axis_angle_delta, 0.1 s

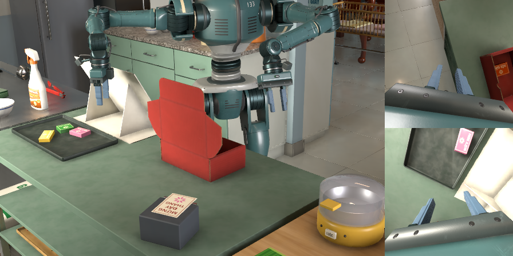R 299 -566 183, -1 -1 -100, -93 37 1, 70. L 556 12 165, 40 1 -92, 0 -100 -1, 32. Base. Camera 2217 -669 777, -91 21 -36, 23 97 -3

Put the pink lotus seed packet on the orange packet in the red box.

right position: -4.4 -3.6 -3.3; rotation: 0.04 -0.02 -1.00 10.5
left position: 0.0 0.0 0.0
base: 0.0 0.0 0.0
